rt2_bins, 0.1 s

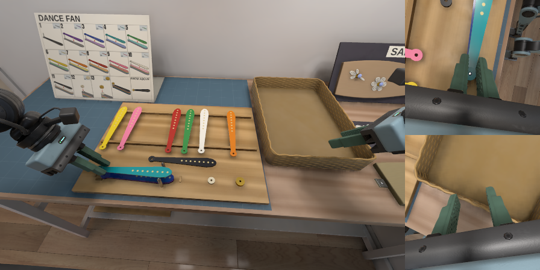R 489 -310 121, 42 29 -86, 56 -83 -1, 39. L 414 265 63, 0 -51 -86, -100 1 -1, 13. Base. Camera 215 4 433, 65 4 -76, 6 -100 0

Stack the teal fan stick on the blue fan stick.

0 128 128 128 128 128 128 163 128 128 128 128 128 128 232 128 128 128
